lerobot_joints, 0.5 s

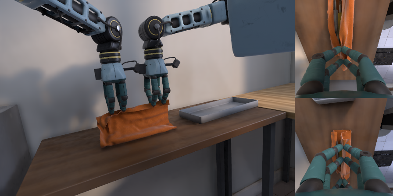R joints 94 11 -101 90 -87 79 88, 435 30 105, 1 0 -100, -99 16 -1, 0, tips 19 -9 131, 19 6 132, -19 7 132, -19 -8 132. L joints 104 43 -115 107 -85 73 -128, 457 163 105, 1 0 -100, -99 16 -1, 0, tips 19 1 131, 19 -12 131, -19 -9 131, -19 5 132. Torso joints 641. Base. Camera -17 326 216, 85 -49 -18, -51 -85 -11
{"right_j1.pos": 93.5, "right_j2.pos": 10.6, "right_j3.pos": -101.2, "right_j4.pos": 90.3, "right_j5.pos": -87.4, "right_j6.pos": 79.1, "right_j7.pos": 88.4, "right_grip.pos": 0, "right_thumb_x.pos": 18.8, "right_thumb_y.pos": -9.3, "right_thumb_z.pos": 131.4, "right_index_x.pos": 18.6, "right_index_y.pos": 5.8, "right_index_z.pos": 131.9, "right_middle_x.pos": -18.6, "right_middle_y.pos": 6.9, "right_middle_z.pos": 132.0, "right_ring_x.pos": -18.6, "right_ring_y.pos": -8.1, "right_ring_z.pos": 131.9, "left_j1.pos": 104.4, "left_j2.pos": 42.8, "left_j3.pos": -114.7, "left_j4.pos": 106.8, "left_j5.pos": -84.6, "left_j6.pos": 72.5, "left_j7.pos": -128.0, "left_grip.pos": 0, "left_thumb_x.pos": 18.6, "left_thumb_y.pos": 0.8, "left_thumb_z.pos": 130.7, "left_index_x.pos": 18.6, "left_index_y.pos": -12.5, "left_index_z.pos": 131.4, "left_middle_x.pos": -18.6, "left_middle_y.pos": -9.0, "left_middle_z.pos": 131.5, "left_ring_x.pos": -18.6, "left_ring_y.pos": 4.6, "left_ring_z.pos": 131.5, "t1.pos": 641.5, "forward.pos": 0.0, "left.pos": 0.0, "turn_left.pos": 0.0}

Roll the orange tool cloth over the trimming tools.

{"right_j1.pos": 93.1, "right_j2.pos": 8.8, "right_j3.pos": -105.2, "right_j4.pos": 105.7, "right_j5.pos": -91.3, "right_j6.pos": 75.0, "right_j7.pos": 105.7, "right_grip.pos": 0, "right_thumb_x.pos": 18.5, "right_thumb_y.pos": 5.7, "right_thumb_z.pos": 123.9, "right_index_x.pos": 18.6, "right_index_y.pos": -16.5, "right_index_z.pos": 119.2, "right_middle_x.pos": -18.6, "right_middle_y.pos": -15.0, "right_middle_z.pos": 119.7, "right_ring_x.pos": -18.6, "right_ring_y.pos": 13.8, "right_ring_z.pos": 120.0, "left_j1.pos": 104.8, "left_j2.pos": 53.1, "left_j3.pos": -120.2, "left_j4.pos": 127.6, "left_j5.pos": -94.3, "left_j6.pos": 70.1, "left_j7.pos": -116.1, "left_grip.pos": 0, "left_thumb_x.pos": 18.5, "left_thumb_y.pos": -12.0, "left_thumb_z.pos": 123.5, "left_index_x.pos": 18.6, "left_index_y.pos": 8.8, "left_index_z.pos": 121.4, "left_middle_x.pos": -18.6, "left_middle_y.pos": 12.1, "left_middle_z.pos": 120.7, "left_ring_x.pos": -18.6, "left_ring_y.pos": -16.0, "left_ring_z.pos": 119.8, "t1.pos": 639.7, "forward.pos": -0.1, "left.pos": -0.2, "turn_left.pos": 0.0}
